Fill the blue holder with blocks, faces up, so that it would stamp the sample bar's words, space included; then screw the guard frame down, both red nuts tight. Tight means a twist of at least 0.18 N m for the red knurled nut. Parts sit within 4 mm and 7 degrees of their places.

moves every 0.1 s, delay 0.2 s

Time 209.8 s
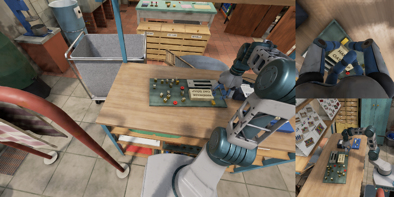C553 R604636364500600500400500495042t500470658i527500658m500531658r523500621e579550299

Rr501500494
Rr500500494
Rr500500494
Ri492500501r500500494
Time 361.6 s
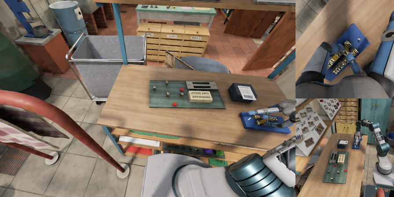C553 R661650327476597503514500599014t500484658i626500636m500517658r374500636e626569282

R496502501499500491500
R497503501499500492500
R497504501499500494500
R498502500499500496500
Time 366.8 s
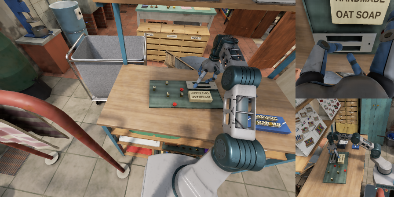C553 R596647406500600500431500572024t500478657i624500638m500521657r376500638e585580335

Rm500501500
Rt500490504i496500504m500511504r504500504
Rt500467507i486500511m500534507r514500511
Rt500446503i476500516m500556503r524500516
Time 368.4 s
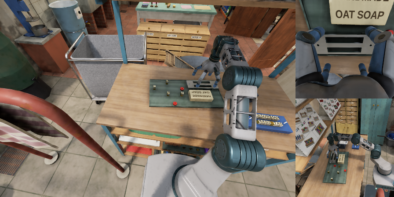C553 R597648406500600500431500572140t500421658i580500658m500580658r420500658e585580334

R500511499t500501500i500500499m500501500r501500500
R500511500t500509501i486500501m500488501r514500501
R500510500t500501500i497500500m500498500r503500500
R500508500t500510500i485500500m500485500r515500500
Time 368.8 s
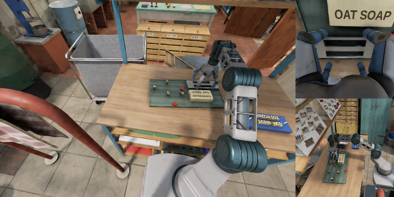C553 R597653405500600500431500572127t500428658i574500658m500573658r426500658e586581334

Rt500497499i504500499m500504499r496500499
hold
Rt500494499i507500499m500507499r492500499
R500500500t500497500r496500500
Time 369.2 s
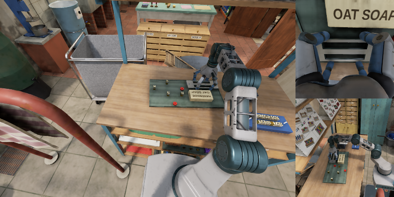C553 R597657405500600500431500572112t500434658i565500658m500565658r436500658e586582335

Rt500506500i495500500m500496500r505500500
Rt500506500r505500500
Rt500505500i494500500m500495500r505500500
Rt500501500i494500500m500495500r505500500
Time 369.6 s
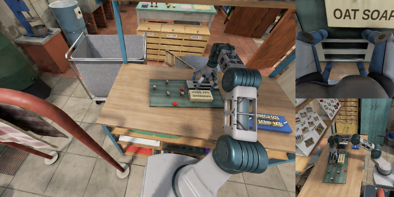C553 R597657405500600500431500572122t500430657i570500657m500571658r430500658e586582334

Ri494500500m500495500r505500500
Ri499500500m500495500r505500500
Rt500503500i496500500m500497500r503500500
Rt500508500i489500500m500491500r509500500
Rt500512500i482500499m500485499r515500499
Ri481500499m500483499r517500499
R500499500
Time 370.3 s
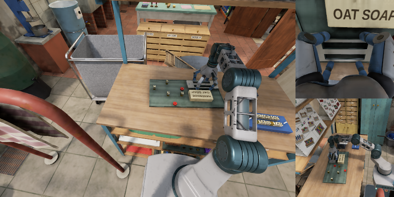C553 R597657405500600500431500572108t500436657i563500657m500563658r437500657e586582335

R500494500t500510500i483500499
R500486500
R500474500i483500499
R500467500
R503465497500501500500r502500500e501493496
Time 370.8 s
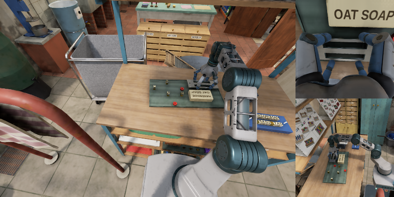C553 R597654405500600500431500572101t500443657i562500657m500563658r446500657e586581334

R507470492t500511498i479500497m500479497r511500498e503494493
R507483492t500513498i484500497m500484497r513500497e503495494
Rt500504500i497500501m500497501r503500501e502498498
Rt500502501i500500502m500499502r501500502
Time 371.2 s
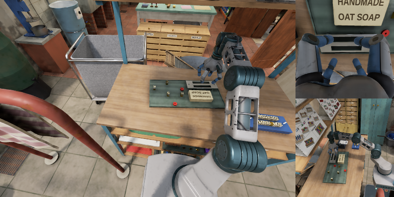C553 R598641404500600500431500573078t500449657i545500656m500546656r455500656e586578333

R500501500t500502501i500500502m500500502r500500502
R500500500m500497501r503500501
Rt500504501i496500501m500496501r504500501
Rt500504500i496500500m500496500r504500500
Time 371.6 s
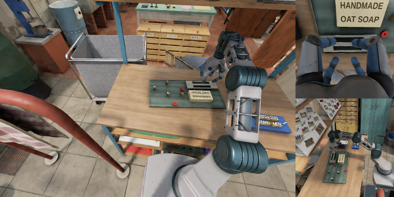C553 R599640403500600500431500573064t500457657i539500657m500540657r461500657e586578332

Rt500504500i496500500m500495500r505500500
Rt500505500i495500500m500495500r505500500
Ri495500500m500495500r505500500
Rt500504500i495500500m500495500r505500500
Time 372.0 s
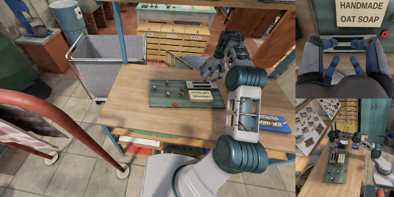C553 R599640403500600500432500573055t500462657i534500657m500535658r465500657e586578332

Rt500505500i495500500m500495500r505500500
Rt500505500i495500500m500495500r505500500
Rt500505500i495500500m500495500r505500500
Rt500505500i495500500m500495500r505500500
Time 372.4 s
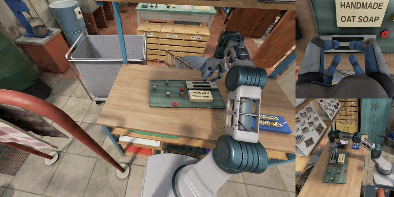C553 R599640403500600500432500573043t500467657i529500657m500529658r471500657e586578332

Rt500505500i495500500m500495500r505500500
Rt500505500i495500500m500495500r505500500
Rt500505500i495500500m500495500r505500500
Rt500505500i495500500m500495500r505500500
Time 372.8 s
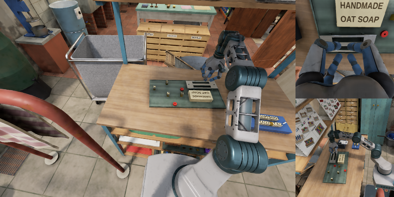C553 R599640403500600500432500573031t500474657i523500657m500523658r477500658e586578332

Rt500505500i495500500m500495500r505500500
Rt500505500i495500500m500495500r505500500
Rt500505500i495500500m500495500r505500500
Rt500505500i495500500m500495500r505500500
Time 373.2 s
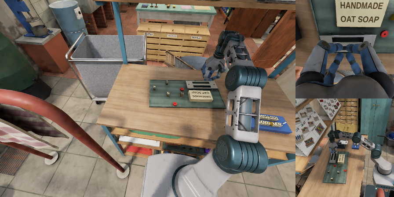C553 R599640403500600500432500573019t500480657i517500657m500518658r483500658e586578332

Rt500505500i495500500m500495500r505500500
Rt500505500i495500500m500494500r505500500
Rt500501500i499500500m500498500r501500500
Rt500484501i515500499m500514499r485500499
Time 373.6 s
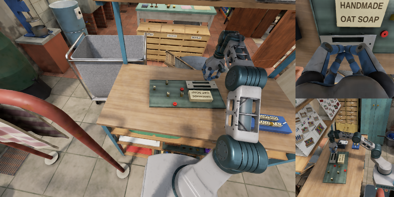C553 R599640403500600500432500573008t500486658i512500658m500513658r488500658e586578332

Rt500473501i525500499m500522499r477500500
Rt500468500i534500500m500539500r467500500
Rt500472499i535500500m500538499r468500500
Rt500469499i540500499m500541498r463500499
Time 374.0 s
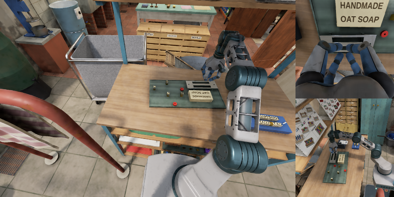C553 R599640403500600500432500573031t500472659i523500658m500523658r477500658e586578332

Rt500465499i536500499m500537498r458500499
Rt500466500i537500499m500535499r460500499
hold
Rr487500498
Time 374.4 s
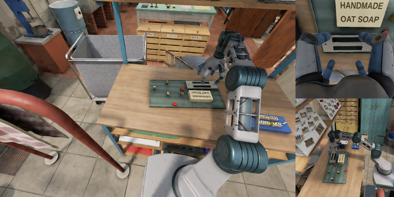C553 R599640403500600500432500573121t500431659i568500658m500570658r434500659e586578332

Rt500497499i501500499m500500499r499500499e499506500
R499505501t500509499i489500500m500488500r511500500
R497512503t500510499
R495516504500499500500t500510499i489500499m500488499r511500499
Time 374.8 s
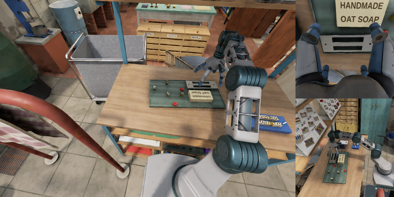C553 R599639403500600500432500573161t500409658i592500658m500592658r408500658e586578332

R495518504t500510499i490500499m500489499r510500499
R495518504t500506500i490500500m500495500r510500500
R496518504t500507500i490500501m500490501r509500501
R497516502t500502500i498500500m500498500r501500500
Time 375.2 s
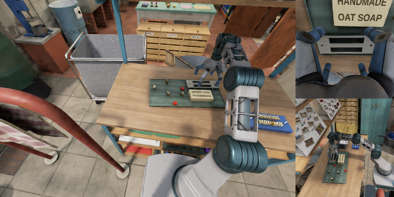C553 R597644404500600500431500572135t500423657i577500657m500577657r422500658e586580333

R499514501t500508501i489500501m500488501r511500501
R500513500t500501500i501500499m500500499r500500499
R500513500m500502500
R500510500i505500499r496500499
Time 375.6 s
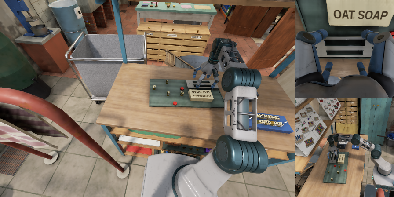C553 R596651405500600500431500572121t500429658i569500658m500569658r430500658e586582334

R500508500i502500500m500502500
R500505500
hold
hold
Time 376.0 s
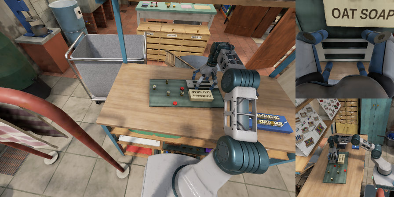C553 R596656406500600500431500572123t500429657i571500657m500571658r430500657e586583335

Rt500502500i498500500m500498500r503500500
Rt500505500i495500500m500495500r505500500
Rt500505500r505500500
Rt500505500i495500500m500495500r505500500
Rt500505500i495500500m500495500r505500500
R500500500t500500501i495500500m500495500r505500500
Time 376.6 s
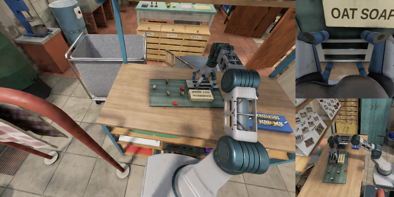C553 R596656406500600500431500572115t500433657i568500657m500567658r433500657e586583335

Rt500499500i501500500m500500499r500500501
Rt500505500i494500500m500495500r506500500
Rt500510499i488500500m500489500r513500500
Rt500513499i481500499m500483499r518500498
Ri483500499
R500495500m500484499r517500499
R500489500
R500477500e499497498
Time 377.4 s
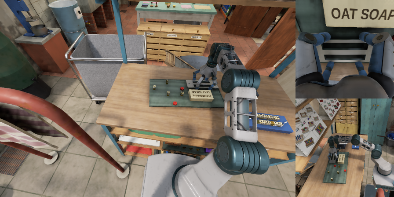C553 R596656405500600500431500572106t500437657i563500657m500562657r437500657e586583334

R500466500
R502462497
R505465494
R514476486500501500500e506483487
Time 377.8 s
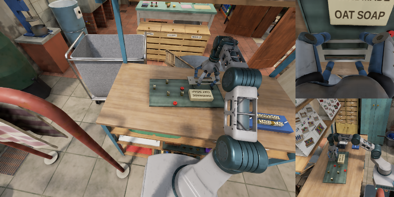C553 R596645405500600500431500572106t500437657i563500657m500562657r437500657e585581334

R524487477e512482478
R532495467500501501500e519482471
R536498463500502501500e521485466
R539498461500502500500e520488466
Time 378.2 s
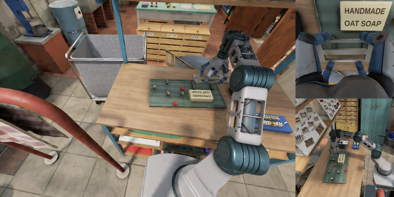C553 R604637398500600500431500573106t500437657i563500657m500562657r437500657e588574329

R540499460500502500500
R539500460499503500500
R539499460499503500500
R538499460500502500500
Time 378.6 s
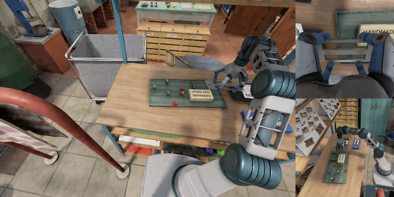C553 R620637381500600501434499575106t500437657i563500657m500562657r437500657e596569314

R539499460500502500500
R539499461500503500500
R539499461499503500500
R539499460499503500500
